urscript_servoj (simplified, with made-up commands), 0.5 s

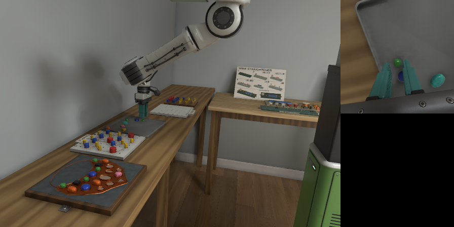R joints 2 58 81 68 -58 -85 -61, 731 -366 41, 0 0 -100, 13 99 0, 24. Torso joints 542. Base. Camera 279 904 431, 22 -94 -27, -97 -25 5
servoj([0.0390, 1.0142, 1.4207, 1.1868, -1.0040, -1.4897, -1.0721])
rq_move(189)
set_torso([0.542])
set_base([0.000, 0.000, 0.0000])

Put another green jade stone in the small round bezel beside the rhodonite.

servoj([0.0479, 0.9886, 1.4221, 1.1435, -0.9839, -1.4529, -1.0482])
set_base([0.000, 0.000, 0.0003])
